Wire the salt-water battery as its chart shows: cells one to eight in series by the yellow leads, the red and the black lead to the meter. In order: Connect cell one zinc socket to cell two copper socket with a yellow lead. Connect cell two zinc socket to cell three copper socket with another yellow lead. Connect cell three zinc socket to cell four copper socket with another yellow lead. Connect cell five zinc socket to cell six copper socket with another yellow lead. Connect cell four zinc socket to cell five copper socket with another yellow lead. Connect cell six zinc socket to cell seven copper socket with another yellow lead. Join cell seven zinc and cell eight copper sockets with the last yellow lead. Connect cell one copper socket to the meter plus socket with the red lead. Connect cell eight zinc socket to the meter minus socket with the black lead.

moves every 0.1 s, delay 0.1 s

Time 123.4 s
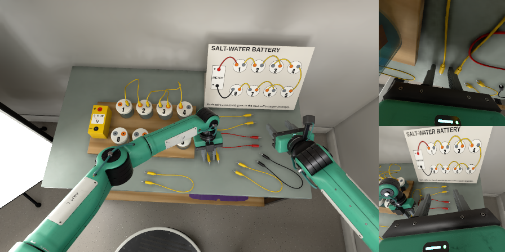C568 R580701334486565575598500518056e621643209 L525764319508588453599500516031e444695295

L499500499500500500469
hold
hold
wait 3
L499496498
L499490498
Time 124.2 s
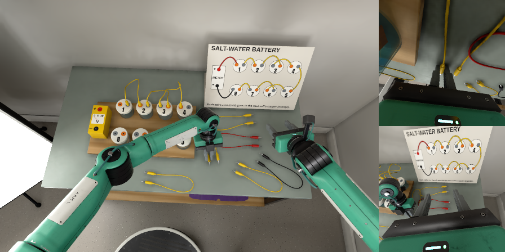C568 R580701334486565575598500518056e621643209 L525764319508588453599500516010e444695295

L498478499501501501500
L498468499503503502500
L499460499507506504500
L499454499513511507500
L498450498519516510500
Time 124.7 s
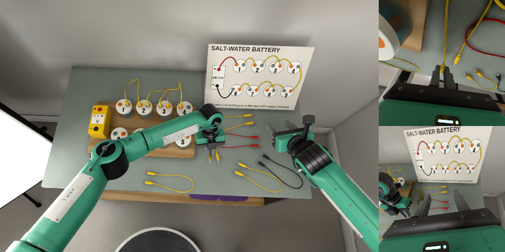C568 R580701334486565575598500518056e621643209 L524749319500592460600504509010e441685301

L498449497523520512500
L498449497525523511500
L498450497526525509500
L498450498526526507500
L498449498526526505500
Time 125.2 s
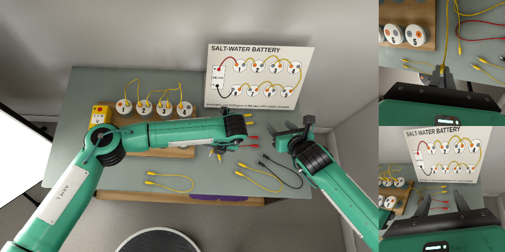C568 R580701334486565575598500518056e621643209 L524722318476596512593526475010e444660304

L498449498527527503500
L498450498526528501500e490460502
R495499497 L498452498523525499500e485464502
R491501494499499499500 L499452498520522497500e481467502
R482504488499497499500 L499453499515516495500e481471501
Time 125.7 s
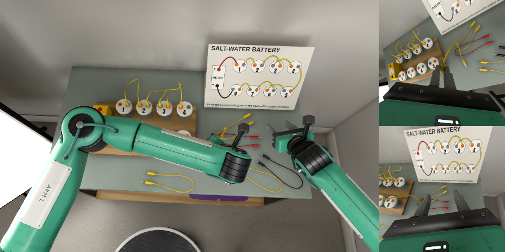C568 R579701333486565575598500518056e621643209 L524697317491579560575546452010e438641305

R473506482500496500500 L499455499512511493500
R467508477500496500500 L499456499510508493500
R463509474500495500500 L499456499509506493500
R461509473500495500500 L498456500509506493500
R461509474500494500500 L498457500509507493500
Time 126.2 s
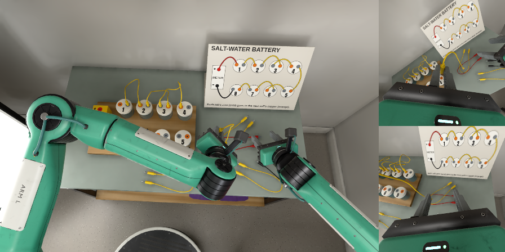C568 R562705322480566573597500526056e622647207 L524670317516561578569550447010e426624305

R461510474500494500500e500505503 L499457499509507493500
R462511474499494500500e499504506 L499458499509506493500
R468514475499492500500e501506502 L499463499508505494500
R478518477499490500500e501508498 L498470499507504495500
R491523480499488500500e502505493 L499481500505503496500
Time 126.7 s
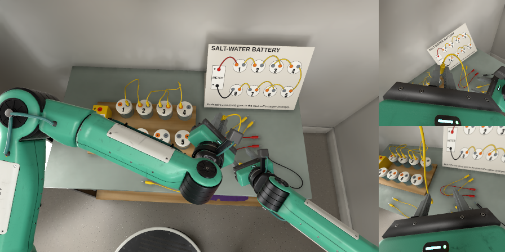C568 R545711310473566570593500537056e622650208 L523650317530546583569550447010e420617303

R501526484499487500500e502500492 L499490500
R504521489500489500500e501496495 L499496499
R504513493500493500500e500497498
R501505497
hold
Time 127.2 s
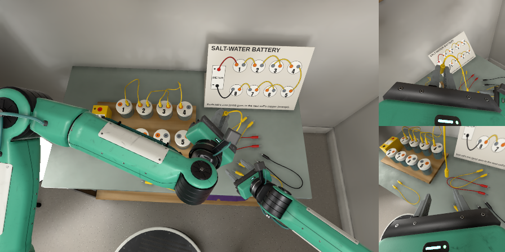C568 R545723302459567563584500554056e623650204 L524644317534541584569550448010e418615303

R499499499
hold
hold
hold
hold
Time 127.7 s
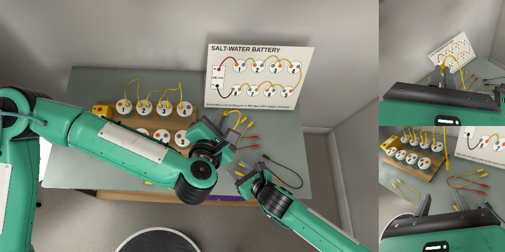C568 R545723302459567562584500554056e623650204 L524645317534541584569550448010e418615303

hold
hold
hold
hold
hold
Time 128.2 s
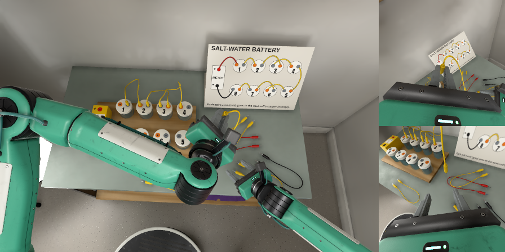C568 R545723302459567562584500554056e623650204 L524645317534541584569550448010e418615303

hold
hold
hold
hold
hold
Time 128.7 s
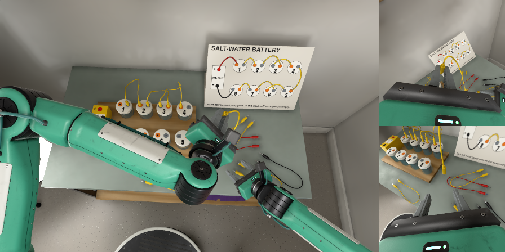C568 R545723302459567562584500554056e623650204 L524645317534541584569550448010e418615303

hold
hold
hold
hold
hold
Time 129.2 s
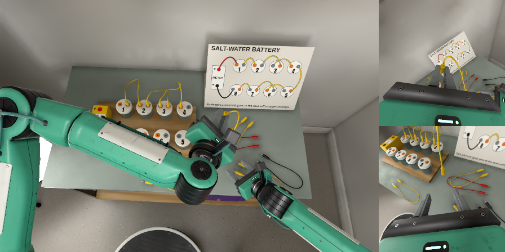C568 R545723302459567562584500554056e623650204 L524645317534541584569550448010e418615303

hold
hold
hold
hold
hold
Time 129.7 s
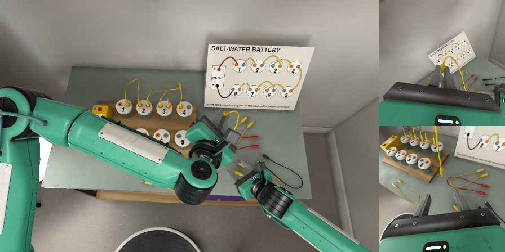C568 R545723302459567562584500554056e623650204 L524645317534541584569550448010e418615303

hold
hold
hold
hold
hold
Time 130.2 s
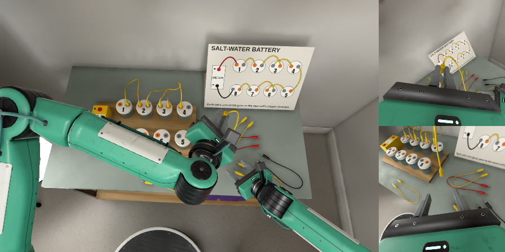C568 R545723302459567562584500554056e623650204 L524645317534541584569550448010e418615303

hold
hold
hold
hold
hold
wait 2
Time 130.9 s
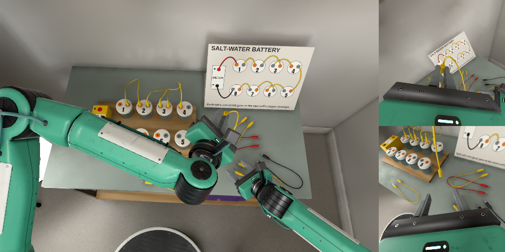C568 R545723302459567562584500554056e623650204 L524645317534541584569550448010e418615303

hold
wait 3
R495500505
R490501513
R484502522501500501500
R481503528502500501500
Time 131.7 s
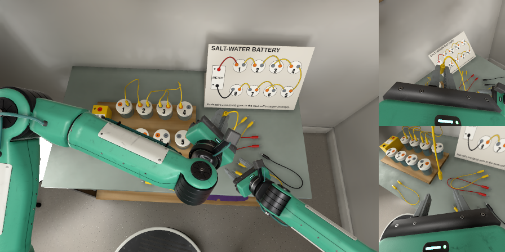C568 R542724306459567563584500554056e621651211 L524645317534541584569550448010e418615303

R482502527502500501500
R485500522
R489498514501500500500e492499520
R493498508
R496499503
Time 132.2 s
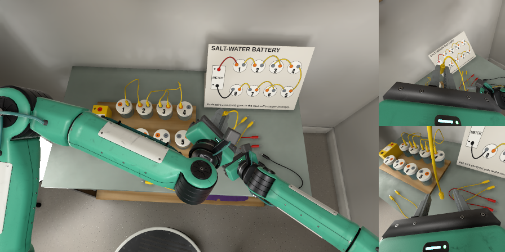C568 R535725318458565564584500555056e617653223 L524644317534541584569550448010e418614303

hold
hold
hold
hold
hold
R499498499500500500489
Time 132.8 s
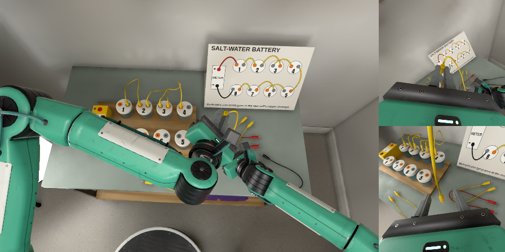C568 R534725319458565564584500555056e617654223 L524645317534541584569550448010e418615303

R499497499500500500460
R499497499500500500460
R499498499500500500465
R499499499
hold
